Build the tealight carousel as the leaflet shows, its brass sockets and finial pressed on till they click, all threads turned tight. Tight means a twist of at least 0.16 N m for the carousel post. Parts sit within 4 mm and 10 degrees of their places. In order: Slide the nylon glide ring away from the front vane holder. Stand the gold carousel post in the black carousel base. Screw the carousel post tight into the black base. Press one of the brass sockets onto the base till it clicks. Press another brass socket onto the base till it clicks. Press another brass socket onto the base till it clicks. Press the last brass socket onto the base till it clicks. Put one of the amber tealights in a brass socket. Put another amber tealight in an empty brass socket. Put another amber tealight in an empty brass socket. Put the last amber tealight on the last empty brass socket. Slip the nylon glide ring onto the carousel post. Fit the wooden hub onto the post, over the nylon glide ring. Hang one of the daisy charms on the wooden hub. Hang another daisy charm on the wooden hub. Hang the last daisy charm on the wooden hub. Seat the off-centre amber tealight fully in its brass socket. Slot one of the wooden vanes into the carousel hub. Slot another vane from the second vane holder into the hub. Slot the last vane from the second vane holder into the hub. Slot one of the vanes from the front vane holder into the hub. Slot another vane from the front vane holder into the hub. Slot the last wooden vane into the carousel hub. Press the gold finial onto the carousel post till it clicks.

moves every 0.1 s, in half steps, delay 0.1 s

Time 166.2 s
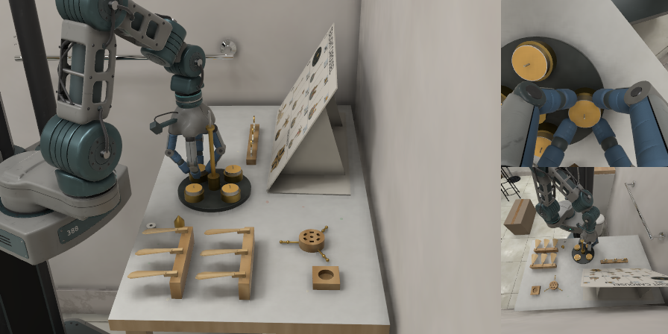C531 R464687568504600495504504600034t500474658i526500657m500527658r473500658e429577526

R462412507502504500500t500492499i508500499m500508499r493500499
R452402491504510502500t500491499i510500500m500509499r491500499
R447404471504516504500t500494500i506500500m500506499r494500500
R447414455504522506500
R449438439504524506500
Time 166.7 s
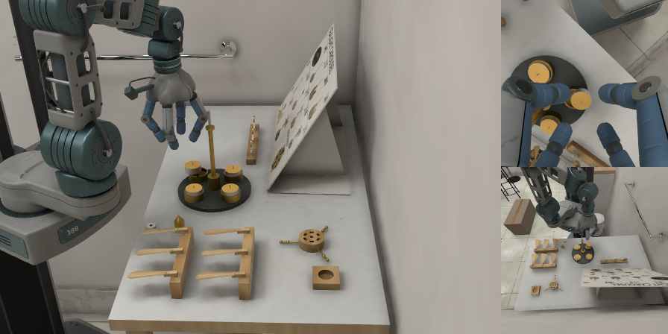C531 R453664566503600498512501599052t500465657i536500657m500536657r464500657e419574511

R453464425502524506500
R464502415500524504500
R478536410498526500500e447502443
R488562410498528500500m500499500e451496465
R492572412498528500500e454494485
